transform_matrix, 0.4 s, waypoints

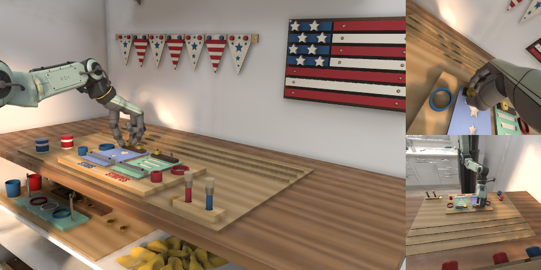R 504 324 63, 3 0 -100, 98 21 2, 19, tips 19 37 148, 31 76 150, 8 75 150, -13 49 79. Base. Camera 192 -825 380, 45 86 -24, 89 -45 2
matrix: -0.206 0.978 0.025 0.504 0.978 0.206 0.002 0.324 -0.003 0.025 -1.000 0.063; gripper: 0.019; thumb: 0.019 0.037 0.148; index: 0.031 0.076 0.150; middle: 0.008 0.075 0.150; ring: -0.013 0.049 0.079
base: 0.000 0.000 0.000

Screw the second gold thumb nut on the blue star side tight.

matrix: 0.057 0.998 0.025 0.504 0.998 -0.056 -0.004 0.324 -0.002 0.025 -1.000 0.063; gripper: 0.001; thumb: 0.022 0.063 0.139; index: 0.029 0.061 0.145; middle: 0.007 0.061 0.144; ring: -0.013 0.049 0.074
